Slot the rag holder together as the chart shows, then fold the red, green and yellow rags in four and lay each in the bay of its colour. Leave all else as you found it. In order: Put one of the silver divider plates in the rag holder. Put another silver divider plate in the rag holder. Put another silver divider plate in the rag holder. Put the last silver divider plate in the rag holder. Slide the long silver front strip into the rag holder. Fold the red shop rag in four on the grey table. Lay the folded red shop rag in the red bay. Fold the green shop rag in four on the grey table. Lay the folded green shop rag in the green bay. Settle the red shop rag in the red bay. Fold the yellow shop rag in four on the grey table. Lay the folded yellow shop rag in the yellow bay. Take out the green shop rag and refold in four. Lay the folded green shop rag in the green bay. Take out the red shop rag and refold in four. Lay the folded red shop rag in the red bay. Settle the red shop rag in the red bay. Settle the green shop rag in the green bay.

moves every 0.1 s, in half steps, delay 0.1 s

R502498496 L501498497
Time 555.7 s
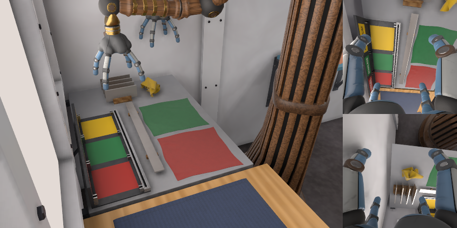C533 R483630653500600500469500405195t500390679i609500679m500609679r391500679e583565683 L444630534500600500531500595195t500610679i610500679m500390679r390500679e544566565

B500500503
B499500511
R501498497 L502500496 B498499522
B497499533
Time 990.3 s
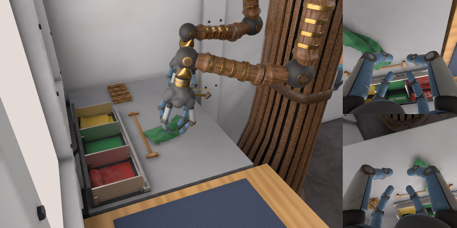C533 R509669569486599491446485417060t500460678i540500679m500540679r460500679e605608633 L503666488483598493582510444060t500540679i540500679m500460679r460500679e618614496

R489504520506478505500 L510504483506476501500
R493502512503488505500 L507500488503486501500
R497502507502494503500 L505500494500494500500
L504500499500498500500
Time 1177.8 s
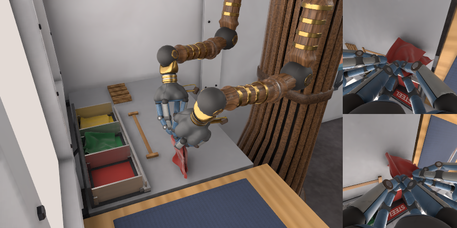C533 R496664476506586449462455419000t500493682i511502684m499509680r487502680e563611589 L503665458470585543582546466001t500510680i510501683m501490681r488495681e608613489

R399516470498502508500e452476433 L401516468491498508500
R399514470498502511500 L401514468491498508500
R403514467498500511500 L401514468494500509500
R409514473497502509500 L410512472496500508500
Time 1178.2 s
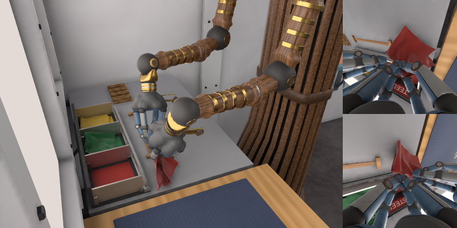C533 R475668468501586448465452420000t500493682i511502684m499509680r488500679e552605574 L481669449466585540579549464001t500510680i510501683m501490681r488495681e591609482

R422510478497502507500t500503496i493498494m501495497r504500498 L424510477495498506500
R434508485499502506500 L434506482
R439504486t500504495i491498493m501493496r506500497 L441504485498498504500
R442506486498502504500t500507496i488499493m501492496r508500496 L444504482498500504500
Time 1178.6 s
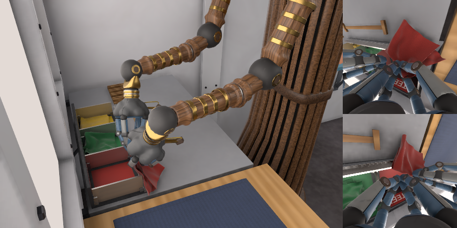C533 R459671462498585447466450420000t500491681i512501682m499509680r487499680e541598565 L466671444463584539578551464001t500510680i510501683m501490681r488495681e578603476

R443506483t500507497i489499494r507501497 L443506481
R449506486t500507497r508501497 L450504483497498502500
R462502490t500506496i490499494m500494496r506501497 L463502489
R480500499499500503500t500505497i491499495m500494497r505501497 L481500496
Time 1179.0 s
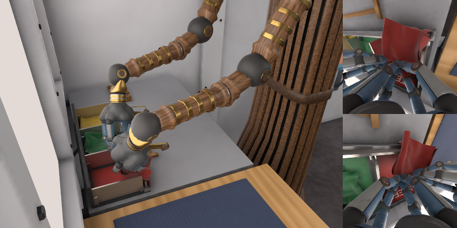C533 R448673458497585447466449421000t500491681i512501682m499509680r487499680e531590559 L455673439462584538578551463001t500510680i510501683m501490681r488495681e568597471

R495496503 L494496502498500501500
Rt500506496i490498494m500493496r506501496
hold
Rm500493496
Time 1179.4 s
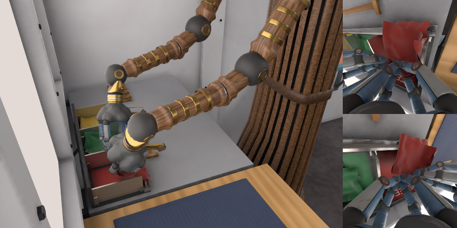C533 R447672458496584446467449421000t500491680i512500681m499509680r487499679e531590559 L454673439462584538577551463001t500510680i510501683m501490681r488495681e567597470

Ri490499495
Rm499494497r506502498
R501498504
R501496504t500505497r506502497 L501496504
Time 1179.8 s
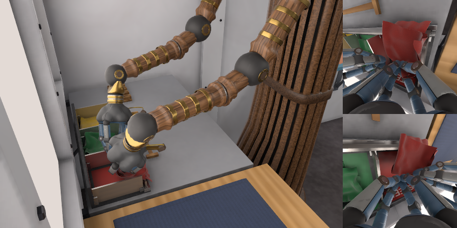C533 R447673458496584447467449421000t500491680i512500682m499509680r487499680e530590559 L454673439462584538577551463001t500510680i510501683m501490681r488495681e567597470

Ri491499495
Rm500494496
hold
Ri491500495
Rr505501497
Rm500494497
hold
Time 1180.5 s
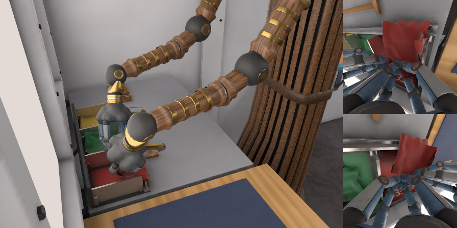C533 R447672458496584447467449421000t500491679i512501681m499509679r486499679e530590559 L454673439462584538577551463001t500510680i510501683m501490681r488495681e567597470

Ri492500495
Rt500504497
hold
Rm500495497
hold
hold
Rm499495497
Ri492499496
Rr505500498
hold
Rr504500498
hold
Ri493500496
hold
Rm500496497
hold
Rt500504497
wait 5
Rt500500499i498500499m499500500r500501500
Rt500501500
Rt500501500
Rt500501500m500499500
hold
Ri497499499
Rt500500498i497499497m500499498r501500498
Ri495499496m499498497r502501497
Rt500501498
hold
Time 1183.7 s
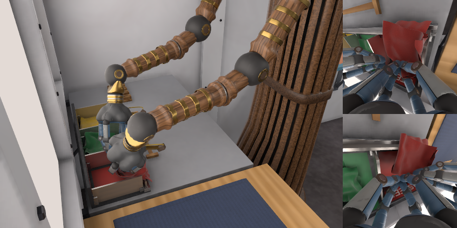C533 R447672458496584447467449421002t500489677i512501679m498511677r485500678e530590559 L454673439462584538577551463001t500511680i510501683m501490681r488495681e567597470

hold
hold
hold
hold
hold
Rr503501499
hold
hold
hold
hold
hold
hold
Rr503502499
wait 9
R500488510
R500476522 L502498503
R502460538 L500498507497496499500
